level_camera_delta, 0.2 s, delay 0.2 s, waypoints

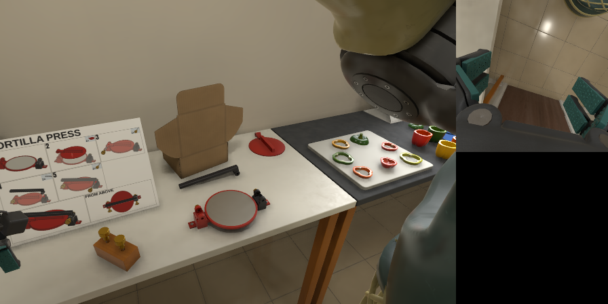R -343 393 200, 0 100 0, 44 0 -90, 112. Base. Camera 621, 0 53 85, 100 0 0

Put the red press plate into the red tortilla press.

R500500502500500500501 B481500483
